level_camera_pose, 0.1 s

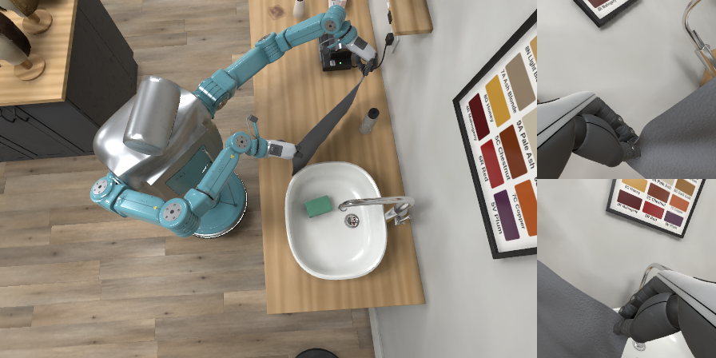R 57 1077 440, 49 82 31, 84 -34 -43, 0, tips 15 42 125, 21 49 125, 3 48 125. L 312 1067 734, 29 94 -17, -80 33 50, 0, tips 14 -38 125, 22 -49 125, 4 -48 125. Camera 2260, -4 95 30, 100 4 0
R514769360549582531584466457000t500500500i500500500m500500500 L578767434529594483420533550000t500500500i500500500m500500500

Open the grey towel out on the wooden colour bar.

R514769360549581531584466457000t505538478i497474485m502487492 L578767434530594483420534550000t507460478i496527485m500513493
